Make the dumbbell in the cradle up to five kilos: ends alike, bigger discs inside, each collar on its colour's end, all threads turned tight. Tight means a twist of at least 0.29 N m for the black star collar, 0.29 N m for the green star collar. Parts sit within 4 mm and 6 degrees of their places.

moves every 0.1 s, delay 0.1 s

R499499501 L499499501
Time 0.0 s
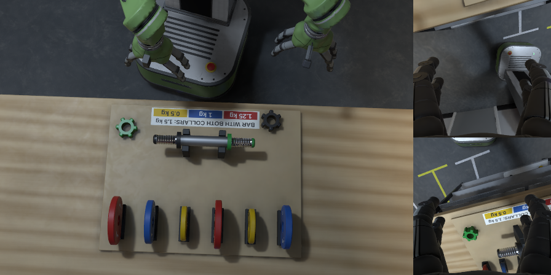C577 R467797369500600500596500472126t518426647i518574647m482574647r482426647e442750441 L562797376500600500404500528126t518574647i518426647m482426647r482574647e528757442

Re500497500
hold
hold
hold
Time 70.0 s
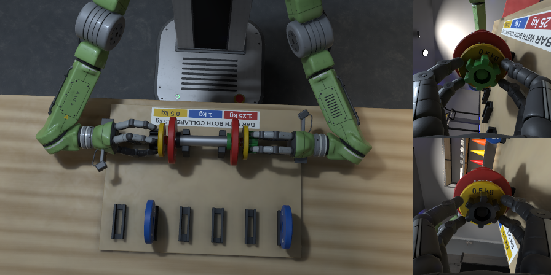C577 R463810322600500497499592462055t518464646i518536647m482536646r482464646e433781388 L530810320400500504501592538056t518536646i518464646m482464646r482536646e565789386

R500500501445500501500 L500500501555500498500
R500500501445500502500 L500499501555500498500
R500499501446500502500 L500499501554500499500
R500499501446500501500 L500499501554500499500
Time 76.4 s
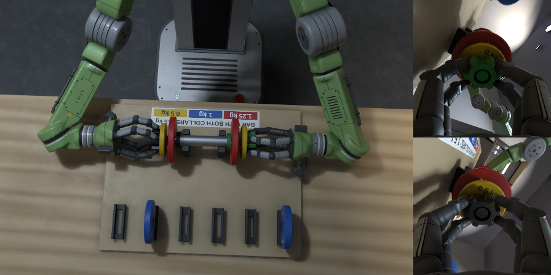C577 R465810322600501496503414551037t518473647i518527646m482527647r482475647e436792392 L529810320400500503499414449034t519525647i518475647m482475646r482526647e567771380

R500499501501500500500t500531486i500459480m500457478r500541478 L500499501498500499500t500480491i500528487m500527488r500471487
R500499501517500499500t500530487m500458478r500540479 L500499501482500500500t500477490i500533484m500532485r500465483e498510505
R500499501539500499500 L500500501460500501500t500476489i500535482m500534483r500464482
R500499501552500499500 L501500501448500502500
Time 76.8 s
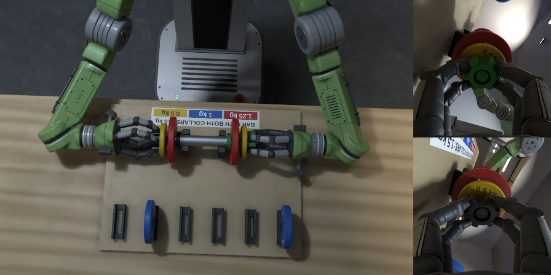C577 R465810322600500496502406534028t517477645i518521644m482523645r482479645e436793392 L529810320400500503499406466029t518522645i518477645m482478645r482523645e566772381

R500499501555500498500t501528488i500464482m500460479r500538480 L501499501445500502500
R500499501555500498500t501527488i500465483m500461480r500537481 L501499501444500502500i500534483m500533484
R500499501555500499500 L501499501444500502500
R500499501555500499500t501526489i500466483m500462481r500536482 L501499501444500502500
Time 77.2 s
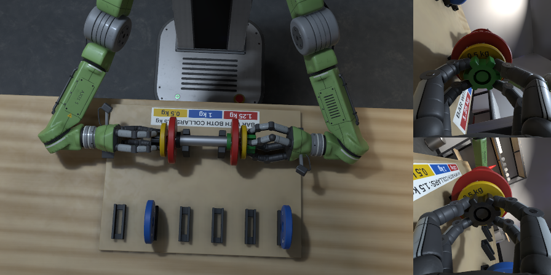C577 R465810322600501497499412453028t517477645i518521644m482523645r482479645e436791391 L529810320400500504502411546029t518522645i518477645m482478644r482523645e565779384

R500499501555501498500 L500499501444500502500
R500499501555501498500 L500499501444500502500
R500499501555500499500t501525489i500466484 L501499502444500502500
R500499501555500499500m500462482r500535483 L501499502445500502500
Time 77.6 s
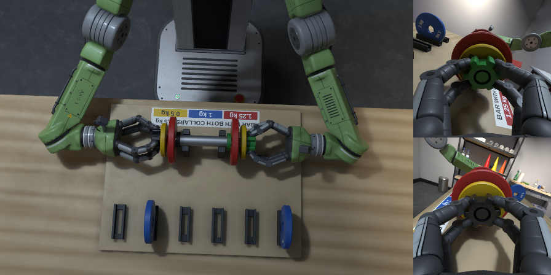C577 R465810322600500497497486401028t517477645i518521644m482523645r482479645e435786390 L528810320400500503503485599029t518522645i518477645m482478645r482523645e564785386

R500499501555500498500 L500500501444500502500
R500499501555500498500 L501500501444500502500
R500499501555500499500 L501499502445501502500
R500499501555500499500 L500499501445501501500
